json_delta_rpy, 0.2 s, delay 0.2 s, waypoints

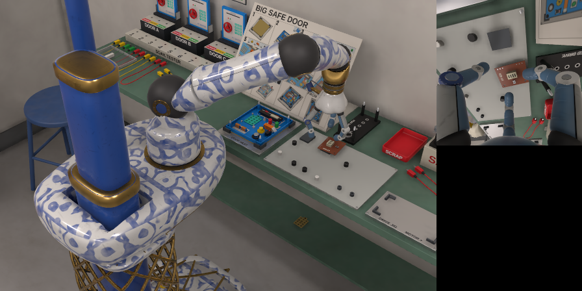R 490 -200 52, 0 0 -100, 76 -65 0, 61, tips 0 -47 147, 29 16 136, -31 18 139. Base. Camera -719 -900 1061, 57 54 -61, 68 -73 -2

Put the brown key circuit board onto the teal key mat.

{"arm": {"position": {"x": 3.9, "y": -10.1, "z": -24.0}, "rotation": {"roll": -0.4, "pitch": -0.3, "yaw": 15.5}, "grip": 0.27, "thumb": {"thumb_x": 0.0, "thumb_y": 19.1, "thumb_z": -13.6}, "index": {"index_x": -7.3, "index_y": -4.5, "index_z": -2.7}, "middle": {"middle_x": 9.0, "middle_y": -5.0, "middle_z": -6.0}}}
